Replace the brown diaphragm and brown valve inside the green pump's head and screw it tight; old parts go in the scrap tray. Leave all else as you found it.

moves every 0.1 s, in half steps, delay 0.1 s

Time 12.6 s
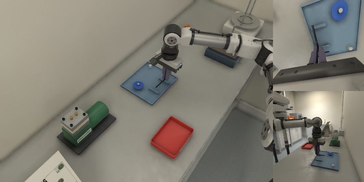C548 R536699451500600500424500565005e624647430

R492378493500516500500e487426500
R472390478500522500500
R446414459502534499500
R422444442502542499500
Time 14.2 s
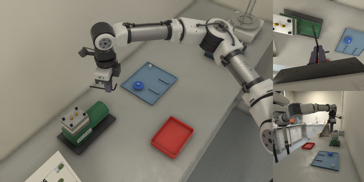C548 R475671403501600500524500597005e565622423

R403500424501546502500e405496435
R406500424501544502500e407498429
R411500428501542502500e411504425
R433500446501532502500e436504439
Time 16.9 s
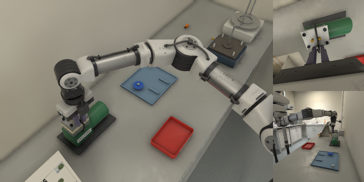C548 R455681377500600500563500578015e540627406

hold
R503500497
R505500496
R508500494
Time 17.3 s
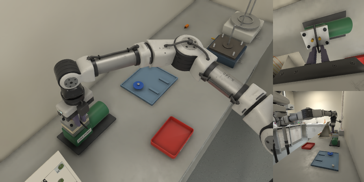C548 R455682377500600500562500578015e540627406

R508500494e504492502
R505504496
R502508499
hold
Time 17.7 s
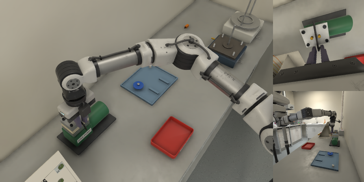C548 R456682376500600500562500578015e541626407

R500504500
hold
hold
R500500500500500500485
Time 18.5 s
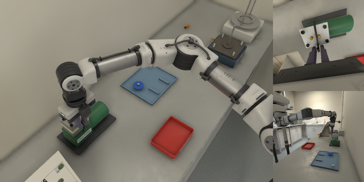C548 R456683376500600500562500578015e541627407

hold
hold
R500482500
R500458500
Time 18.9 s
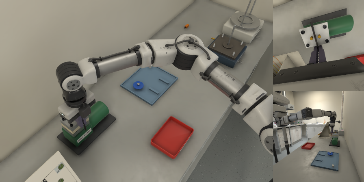C548 R456683376500600500562500578004e541627407

R500442500
R500440500
R500460500e502476493
R499482498
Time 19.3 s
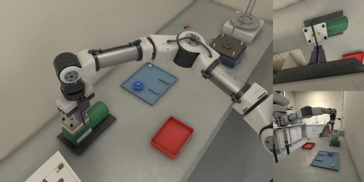C548 R456673376500600500563500578004e541623406

R500498500
R500500500
hold
hold
R488498502500544500500
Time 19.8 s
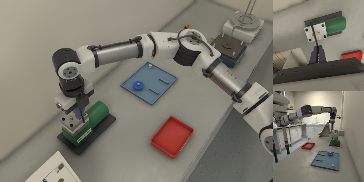C548 R456671376500600500562500578004e541621405

R478496502500588500500e486490483
R473494501500612500500e481486477
R473492501501612502500e484486477
R473492501501612502500e484490477
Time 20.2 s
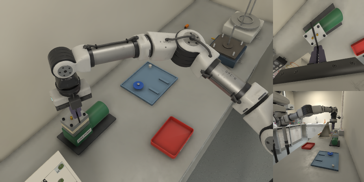C548 R453670376500600500591500540004e539619402

R474494503501606502500e482494478
R484496500500570500500e487496484
R496500501
hold
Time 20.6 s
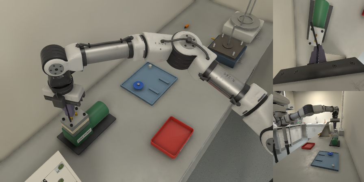C548 R448669376500600500597500474004e536618398

R501500502500500500500
hold
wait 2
R500508500
R499516498
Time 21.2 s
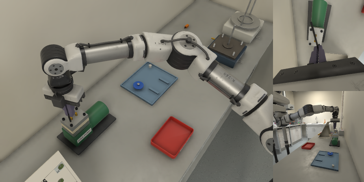C548 R448669376500600500596500472004e536618398

R500520500
R500518500
R500514500
R500512500
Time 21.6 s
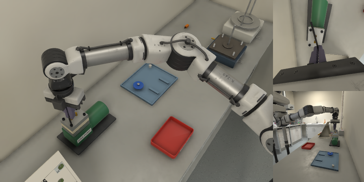C548 R448672376500600500596500472004e536620399

R499508498
R499506498
R500504497
R503504497
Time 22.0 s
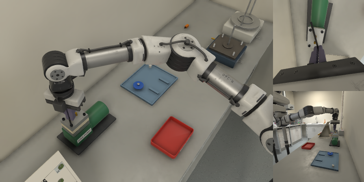C548 R448674376500600500596500472004e536621399

R504504499
R504504502
R501504504
R499504506
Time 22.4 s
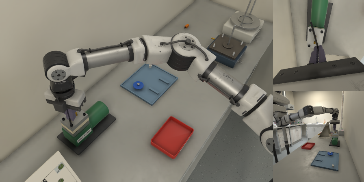C548 R448674376499600500596501472004e536621400

R498504504
R495504504
R496504501
R496504498
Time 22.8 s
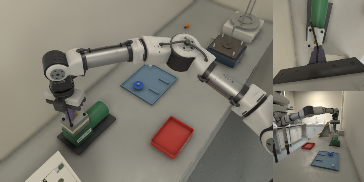C548 R448674376500600499596500472004e535621399

R497504497
R500504497
R500506500
R500508500500494500500
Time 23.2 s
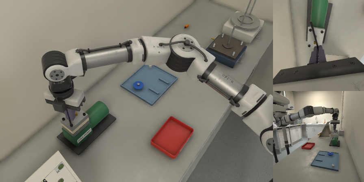C548 R448674376500600500596500472004e535621399

R498508501500484500500
R497508503500472500500e499498498
R496508501500466500500
R496504501500464500500
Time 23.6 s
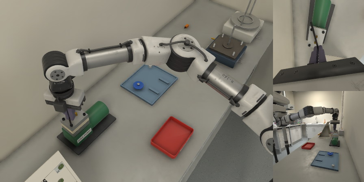C548 R448674376500600500598500482004e535621399

R496502501500462500500
R496502501500460500500
R494502499500458500500
R494502499500460500500
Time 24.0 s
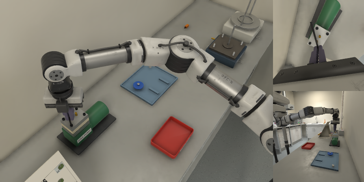C548 R447675376500600500600500508004e535622399

R497502500500472500500
hold
hold
hold
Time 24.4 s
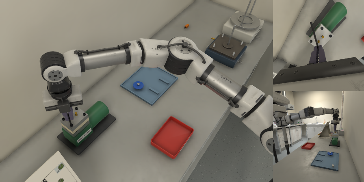C548 R447674376500600500596500527004e534623398

R497502500500470500500e497498497
R493502498500438500500
R491502495500406500500
R491502492500390500500e490508490
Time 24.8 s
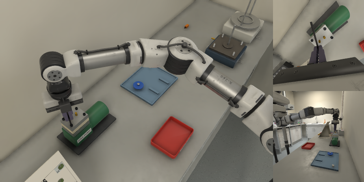C548 R446674376500600500589500545004e534623398

R492502491498378501500e492506493
R494502489498376501500e493506495
R496502488498376501500e495508497
R498502488500376500500e495510497
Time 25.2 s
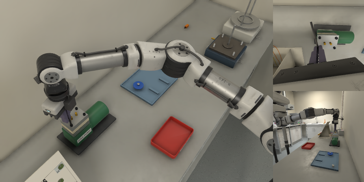C548 R445674374500600500529500596004e532625396

R503502488498374501500e500508503
R504502489498374501500e501506504
R507502489498374501500e503506507
R508502491500376500500e502508506
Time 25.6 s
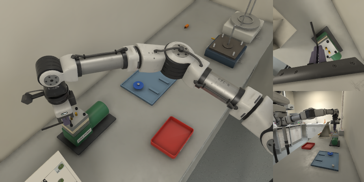C548 R445674372500600500446500584004e532626396

R511502494499376498500e503508507
R510502497497376500500e506506511
R512502498497374500500e507506512
R511502501498374501500e508508514
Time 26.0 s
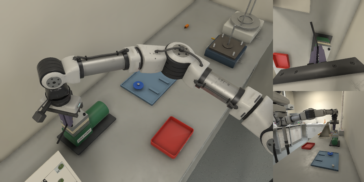C548 R447674371500600500401500514004e532627397

R511502504498376501500e508508514
R509502505497376500500e510508512
R508502509499376498500e508508509
R506502511499374498500e506506508
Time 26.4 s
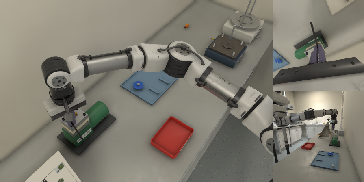C548 R449674371500600500425500434004e534628400

R503502510497374500500e506506508
R502502512498382501500e506504508
R501498507500424500500e503506503
R500494503500468500500
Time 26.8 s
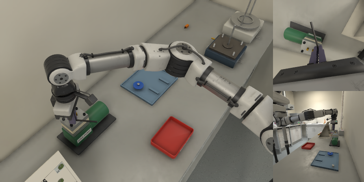C548 R450674374500600500501500400004e535629402

R500490500
R500486500500508500500
R500484500500548500500e500486497
R498484501500592500500e500486497
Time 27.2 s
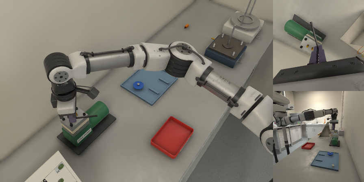C548 R450673374500600500513500401004e535629401

R501488507500618500500e503486500
R500492510502622499500e502488499
R500496516502624499500e503488500
R498496517502624499500e507492502
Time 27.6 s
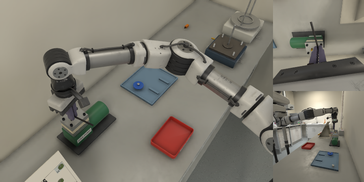C548 R450670375500600500445500417004e536627401

R499498521503624500500e509494505
R501498520503622500500e507496505
R499500518502622499500e504496502
R499500518500624500500e505492503
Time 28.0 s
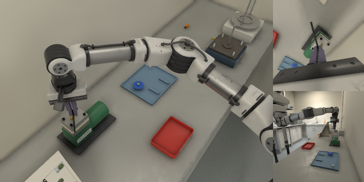C548 R450670379500600500401500487004e537625402

R499498518500624500500e504490502
R499498518500624500500e504488502
R499498518502624499500e503494500
R499498518502624499500e503492500
